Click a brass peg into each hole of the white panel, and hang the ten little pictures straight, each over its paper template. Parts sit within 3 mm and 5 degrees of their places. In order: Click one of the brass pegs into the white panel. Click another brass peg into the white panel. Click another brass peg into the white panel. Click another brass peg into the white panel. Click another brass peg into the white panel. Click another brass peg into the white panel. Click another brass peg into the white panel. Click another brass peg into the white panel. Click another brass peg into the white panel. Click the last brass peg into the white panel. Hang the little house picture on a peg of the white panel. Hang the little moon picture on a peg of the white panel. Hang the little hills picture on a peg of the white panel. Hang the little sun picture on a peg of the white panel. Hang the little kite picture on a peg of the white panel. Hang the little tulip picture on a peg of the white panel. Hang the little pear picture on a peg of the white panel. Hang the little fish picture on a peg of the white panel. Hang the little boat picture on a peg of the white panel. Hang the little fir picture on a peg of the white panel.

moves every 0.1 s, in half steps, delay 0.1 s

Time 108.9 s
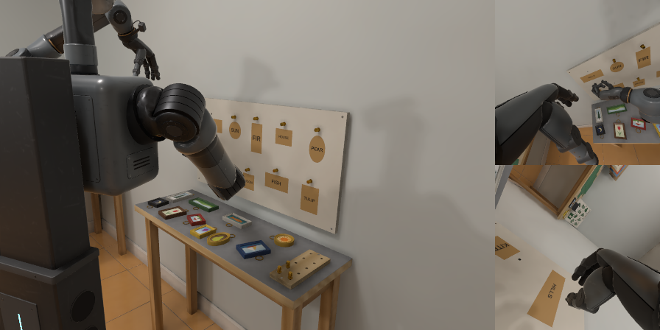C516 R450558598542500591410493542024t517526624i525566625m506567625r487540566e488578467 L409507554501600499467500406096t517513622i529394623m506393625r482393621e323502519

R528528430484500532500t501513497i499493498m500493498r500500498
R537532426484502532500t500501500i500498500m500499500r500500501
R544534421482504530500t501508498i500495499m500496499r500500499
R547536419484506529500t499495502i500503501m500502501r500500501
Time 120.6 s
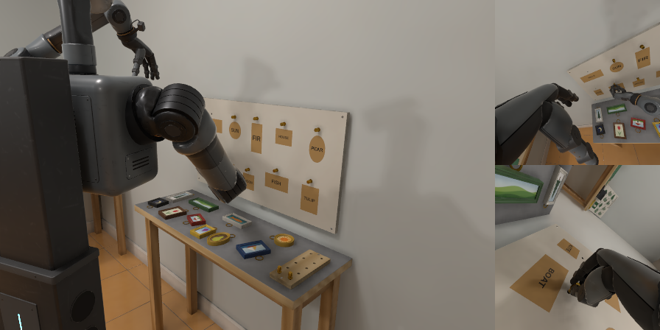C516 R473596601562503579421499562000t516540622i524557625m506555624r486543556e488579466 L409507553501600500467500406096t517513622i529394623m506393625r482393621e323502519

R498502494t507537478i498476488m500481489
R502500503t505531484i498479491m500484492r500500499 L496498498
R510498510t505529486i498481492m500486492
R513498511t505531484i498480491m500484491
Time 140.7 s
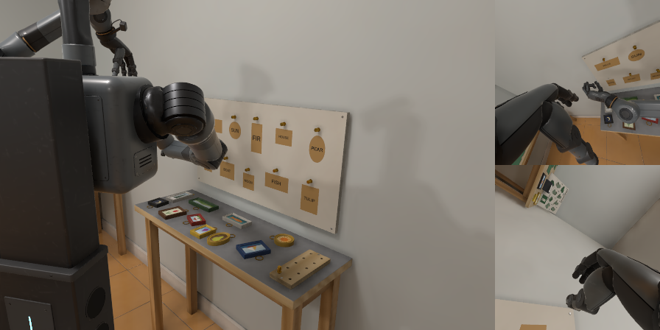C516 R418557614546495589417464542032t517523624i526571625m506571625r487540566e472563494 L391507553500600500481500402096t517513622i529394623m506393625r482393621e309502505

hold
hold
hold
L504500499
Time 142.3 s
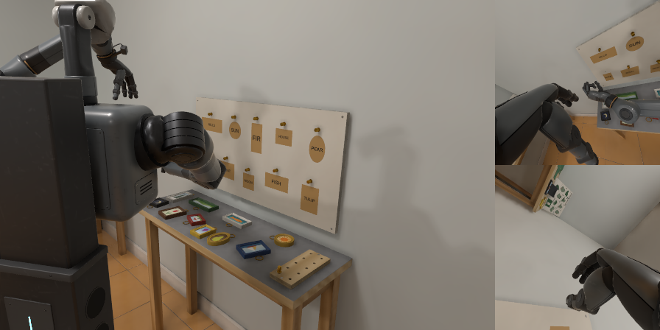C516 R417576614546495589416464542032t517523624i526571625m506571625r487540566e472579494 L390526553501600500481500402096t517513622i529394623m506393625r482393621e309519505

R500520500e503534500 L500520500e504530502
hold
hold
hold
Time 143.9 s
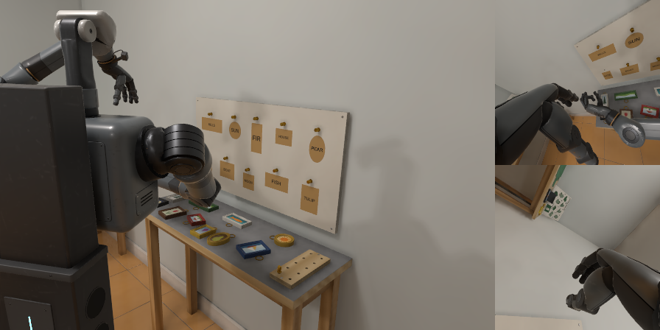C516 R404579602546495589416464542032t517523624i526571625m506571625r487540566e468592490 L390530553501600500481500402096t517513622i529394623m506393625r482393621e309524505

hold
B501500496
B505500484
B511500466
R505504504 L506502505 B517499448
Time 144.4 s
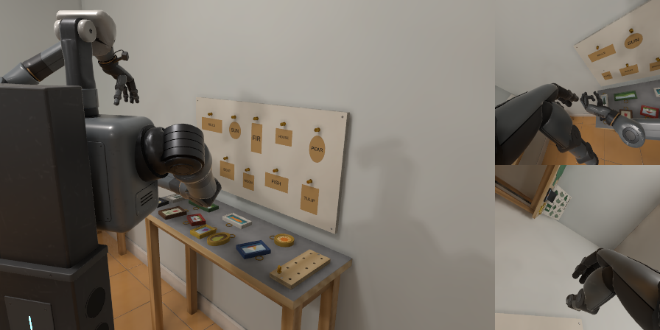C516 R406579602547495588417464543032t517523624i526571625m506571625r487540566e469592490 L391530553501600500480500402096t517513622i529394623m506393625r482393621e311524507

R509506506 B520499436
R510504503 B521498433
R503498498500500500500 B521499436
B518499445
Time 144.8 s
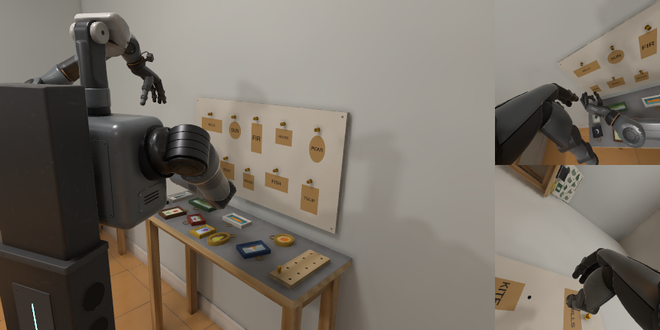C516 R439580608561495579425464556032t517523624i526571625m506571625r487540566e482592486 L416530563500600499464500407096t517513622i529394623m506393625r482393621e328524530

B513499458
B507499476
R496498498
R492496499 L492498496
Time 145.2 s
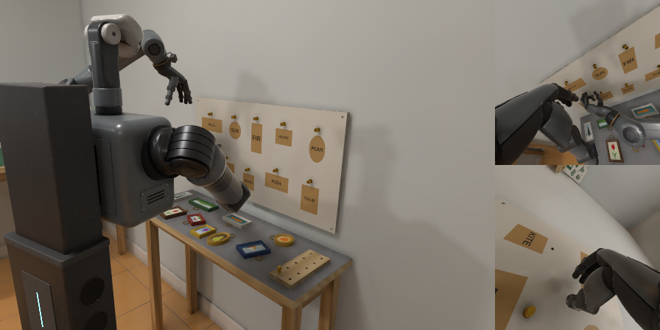C516 R465580608571496570433464565032t517523624i526571625m506571625r487540566e491592481 L436530566500600499452499412096t517513622i529394623m506393625r482393621e345524545

hold
R497500500
hold
hold
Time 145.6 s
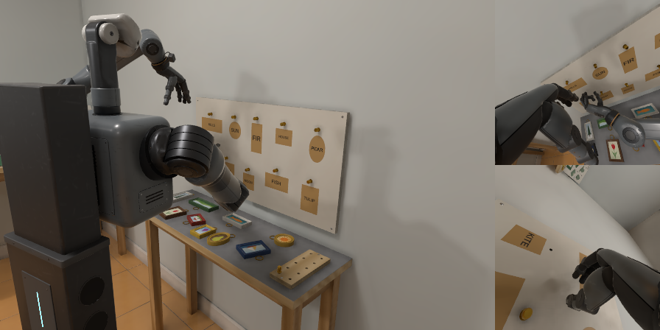C516 R463579608571495571433464565032t517523624i526571625m506571625r487540566e490592482 L434530566501600500452500412096t517513622i529394623m506393625r482393621e344524545

hold
hold
hold
hold
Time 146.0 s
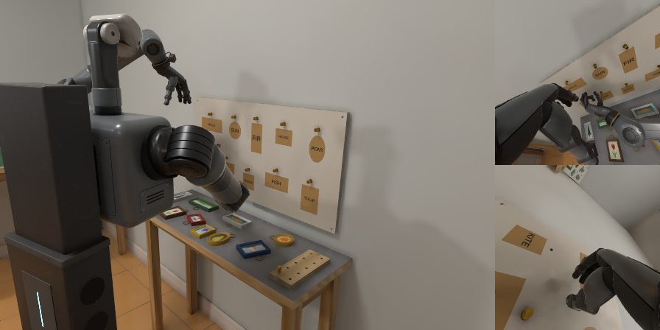C516 R463579608571495571433464565032t517523624i526571625m506571625r487540566e490592482 L434530566500600500452500412096t517513622i529394623m506393625r482393621e344524545

R489500488 B500500500
R473500473
R457500457
R446500446
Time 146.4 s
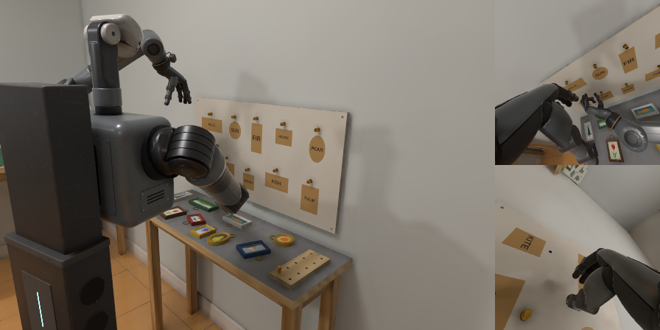C516 R460579606571495571433464565032t517523624i526571625m506571625r487540566e490594481 L435530566500600499452500412096t517513622i529394623m506393625r482393621e344524545

R439500440
R440500442
R453500453
R468500469
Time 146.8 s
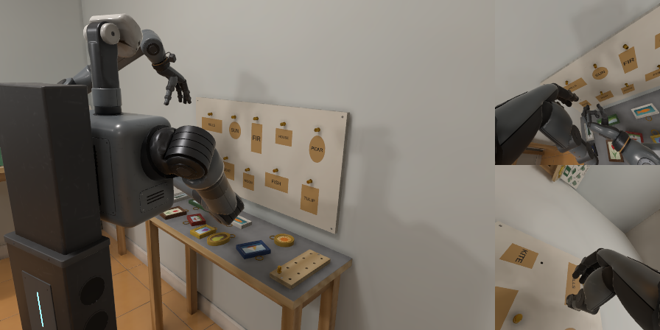C516 R448579593571495571433464565032t517523624i526571625m506571625r487540566e486601475 L435530566500600499452500412096t517513622i529394623m506393625r482393621e344524545

R484502485
hold
hold
hold
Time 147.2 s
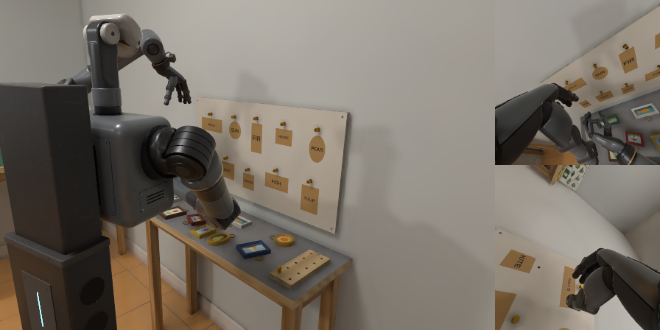C516 R443579589571495571433464565032t517523624i526571625m506571625r487540566e484603474 L435530566500600499452500412096t517513622i529394623m506393625r482393621e344524545

hold
hold
R500498500
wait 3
B500500495
B500500482
B500500464
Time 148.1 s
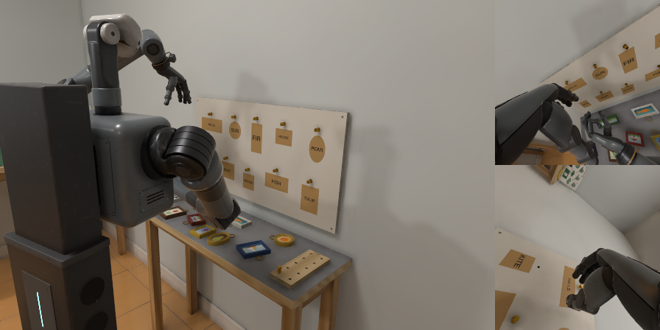C516 R444579589571495570433464565032t517523624i526571625m506571625r487540566e484603473 L435530566500600500452500412096t517513622i529394623m506393625r482393621e344524545

R504500499 L506500498 B500500447
B500500438
R506500498 L506500498 B500500437
B500500443
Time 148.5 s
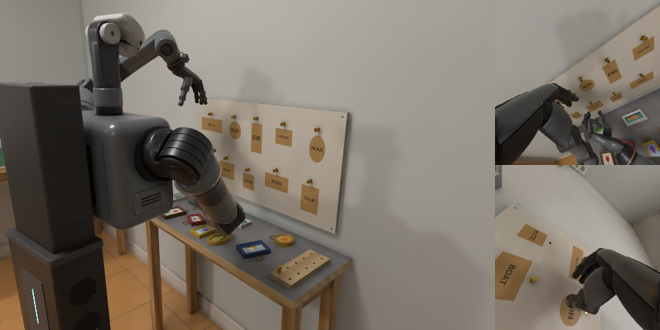C516 R465579583580495560443464574032t517523624i526571625m506571625r487540566e489603463 L453530561500600499440500420096t517513622i529394623m506393625r482393621e360524553

B500500455
B500500471
R496500501 L496500501
R494500502 L494500502
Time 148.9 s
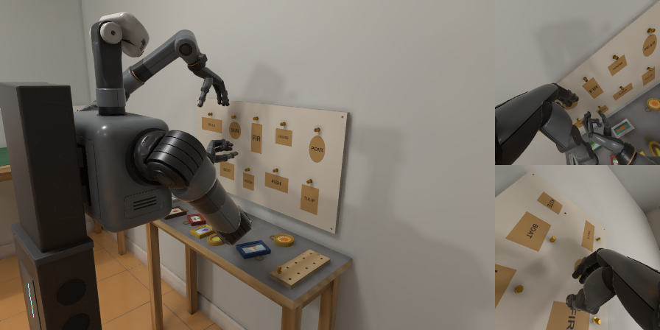C516 R486579573588495548454464581032t517523624i526571625m506571625r487540566e492603451 L471530554500600499429500429096t517513622i529394623m506393625r482393621e378524559

hold
hold
hold
hold
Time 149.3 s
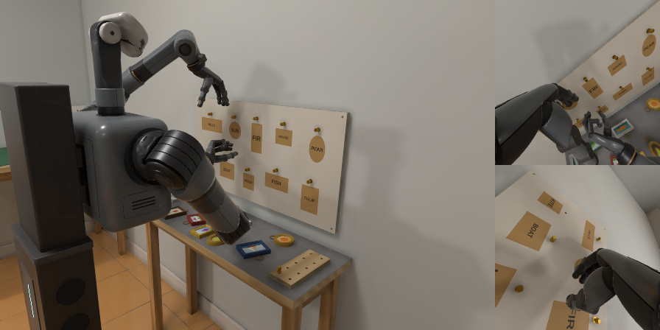C516 R485579574588495548454464581032t517523624i526571625m506571625r487540566e492603452 L470530554500600499430500429096t517513622i529394623m506393625r482393621e377524559

hold
hold
R491500481
R488500459
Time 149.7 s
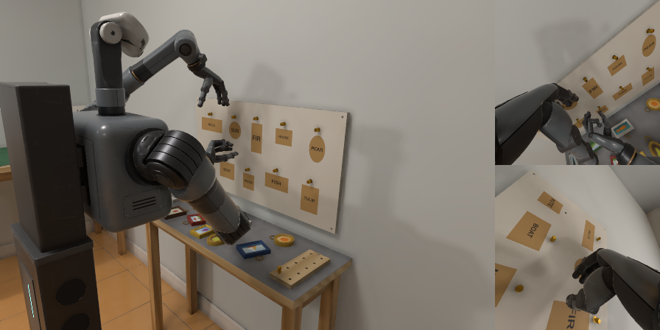C516 R485579574588495548454464581032t517523624i526571625m506571625r487540566e492603452 L470530554500600499430500429096t517513622i529394623m506393625r482393621e377524559

R501500433
R516500414
R530500406
R540500406
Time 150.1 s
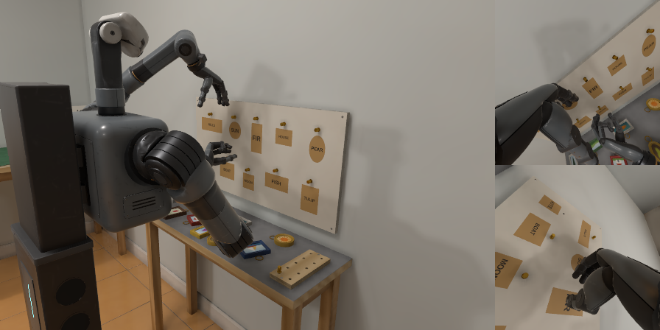C516 R485579560588495548454464581032t517523624i526571625m506571625r487540566e494608441 L470530554500600499430500429096t517513622i529394623m506393625r482393621e377524559

R548500410e540506409
R550500416e540498412
R542500435
R530500456
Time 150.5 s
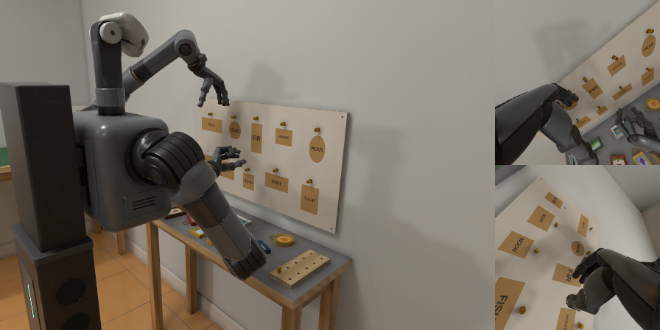C516 R495579541587496548454464581032t517523624i526571625m506571625r487540566e502610421 L470530554500600499429500429096t517513622i529394623m506393625r482393621e377524559

R516500478 L498500501
hold
L498500501
hold
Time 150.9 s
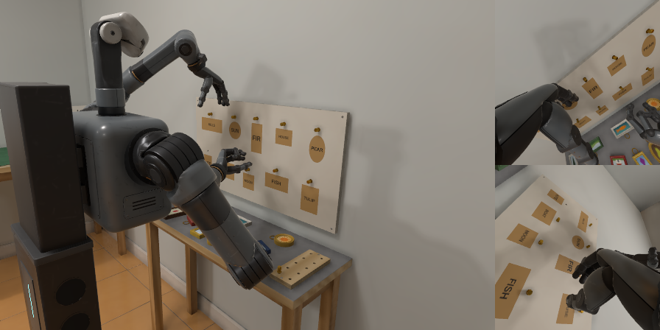C516 R499579535588495548454464581032t517523624i526571625m506571625r487540566e504609414 L470530554500600499429500429096t517513622i529394623m506393625r482393621e377524559

hold
R504502499
R510510497497498502500
R520520493495496506500 L502500499
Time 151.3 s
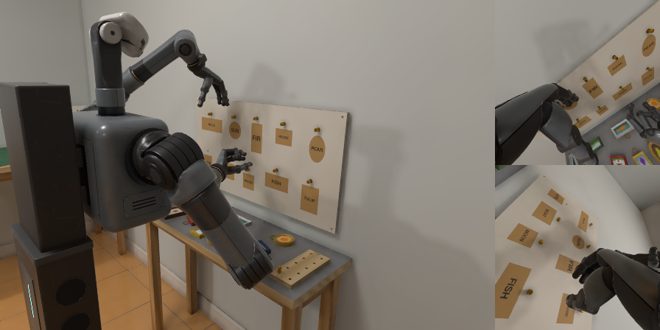C516 R499579535588495548454464581032t517523624i526571625m506571625r487540566e505609414 L470530554500600499430500429096t517513622i529394623m506393625r482393621e377524559

R531530488494496509500e519486469
R540540483491496511500e525480462
R548546477489494515500e525478452
R555552470487494519500e526474441
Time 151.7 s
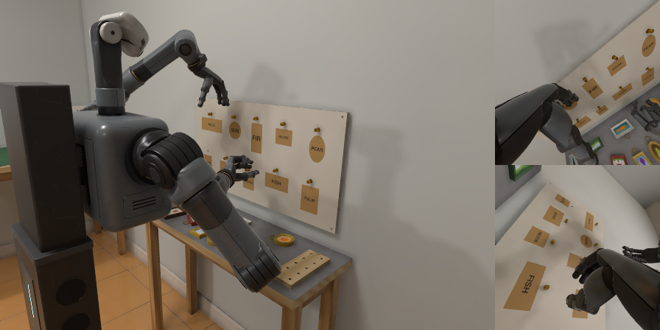C516 R507588532586505551454465582032t517523624i526571625m506571625r487540566e508607408 L470530554500600499430500429096t517513622i529394623m506393625r482393621e377524559

R559558462485494523500e527464436
R561558455484494526500e528456430
R564558446484494529500e527448426
R561556438482494533500e526438424
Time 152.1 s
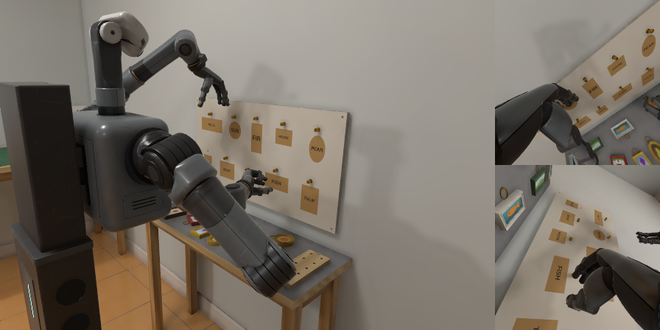C516 R520601523580527553456466583032t517523624i526571625m506571625r487540566e514599394 L470530554500600499430500429096t517513622i529394623m506393625r482393621e377524559

R557550429482496536500e522426425
R552544425482498536500e520416429
R545536423481500539500e516410434 L498500501
R537528421482500540500e511404440 L498500501
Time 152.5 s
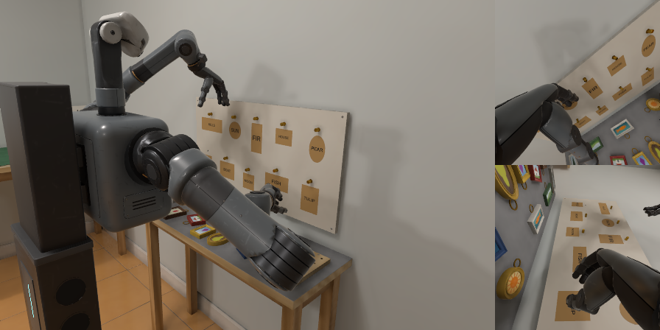C516 R531613507568554550462467587032t517523624i526571625m506571625r487540566e519583377 L470530554500600499429500429096t517513622i529394623m506393625r482393621e377524559

R528520420482502540500e506396451
R519512424479504540500
R511506427479506540500
R503500433481508539500
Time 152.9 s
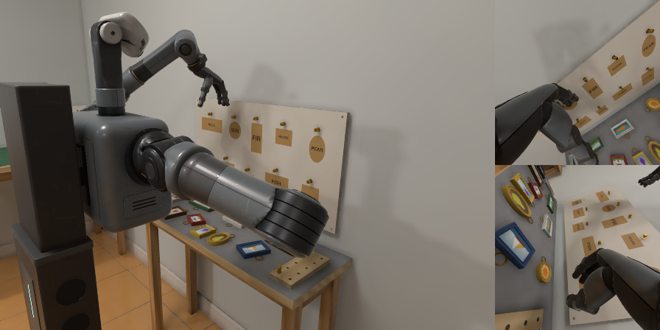C516 R536618490547579539474470592032t517523624i526571625m506571625r487540566e520561366 L470530554500600499429500429096t517513622i529394623m506393625r482393621e377525559

R496496441483508537500
R491492447484508536500
R487490452485510533500
R485490459484510529500
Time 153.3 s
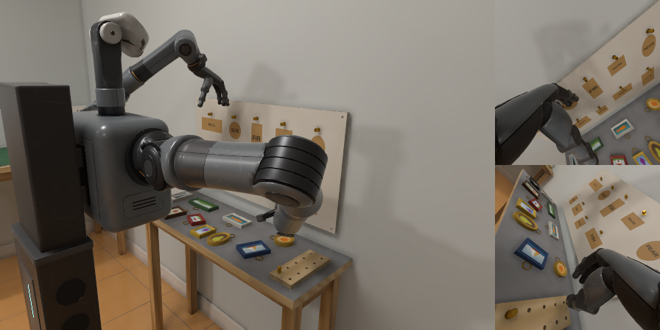C516 R534617476525593526487476596032t517523624i526571625m506571625r487540566e518539363 L470530554500600499430500429096t517513622i529394623m506393625r482393621e377525559

R482490466486508525500
R483488473488508524500
R486490478490508520500
R487494482492506516500
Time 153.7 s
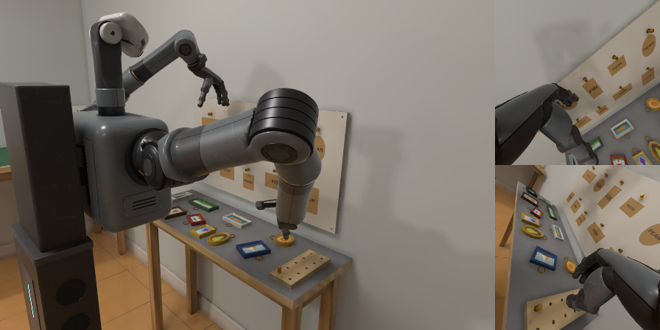C516 R530615469507599515498485599032t517523624i526571625m506571625r487540566e515523366 L470530554500600499430500429096t517513622i529394623m506393625r482393621e377525559

R489494488494504512500
R494498492495502506500
R498500497
hold
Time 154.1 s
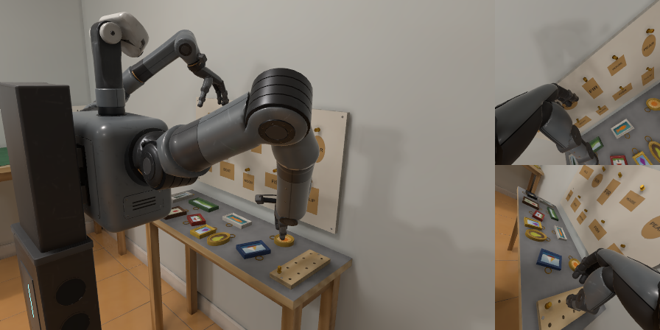C516 R528614467500599511501489599032t517523624i526571625m506571625r487540566e513516369 L470530554500600499430500429096t517513622i529394623m506393625r482393621e377525559

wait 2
B500500494
B500500479
R500500497 L502500499 B500500461
R502500496 B500500450
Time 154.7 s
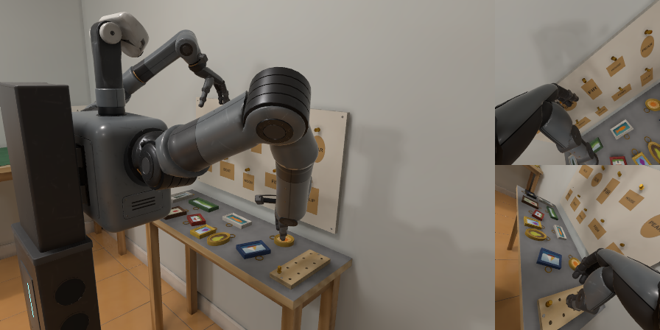C516 R528614464501599511503489599032t517523624i526571625m506571625r487540566e512516367 L472530553500600499428500431096t517513622i529394623m506393625r482393621e379525560

L505498494 B500500452
B500500467
L497500502 B500500487
R496498505500500500500 L493500508
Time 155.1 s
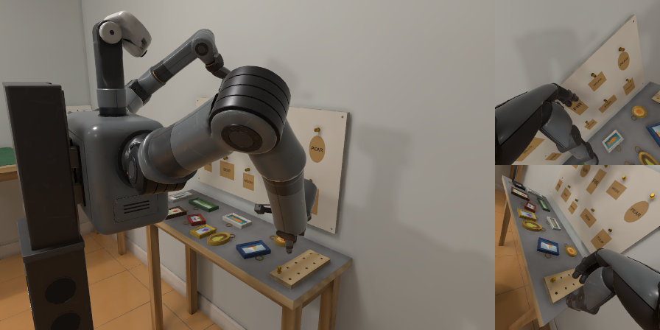C516 R531615447502599511517489598032t517523624i526571625m506571625r487540566e501516353 L489530542500600500419500441096t517513622i529394623m506393625r482393621e397524563

hold
hold
hold
L502500496
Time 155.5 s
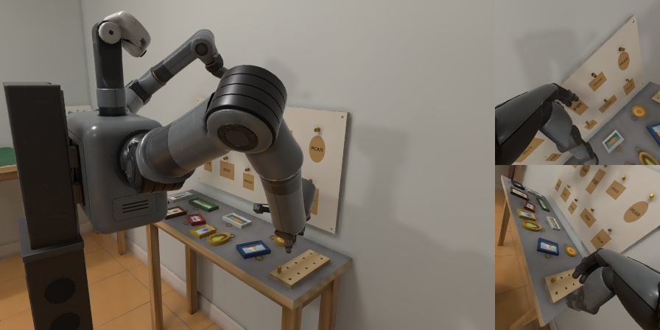C516 R531614448502599511517489598032t517523624i526571625m506571625r487540566e501516353 L488530544500600499419500441096t517513622i529394623m506393625r482393621e396524563

hold
hold
hold
hold
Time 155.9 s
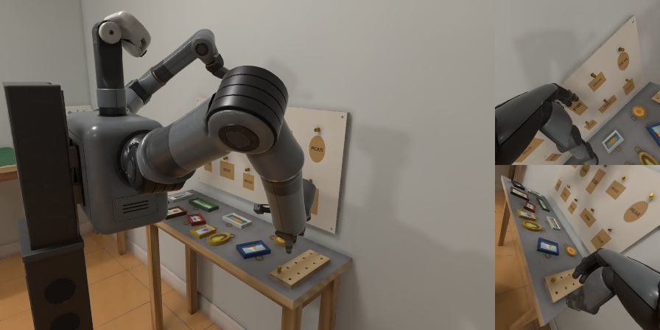C516 R531614448502599511517489598032t517523624i526571625m506571625r487540566e501516354 L488530543500600499419500441096t517513622i529394623m506393625r482393621e396524563

R500502500
R500512500e500512500 L500512500e500512500
R500528500e500528500 L500528500e500528500
R500542500e502542499 L500542500e498540501
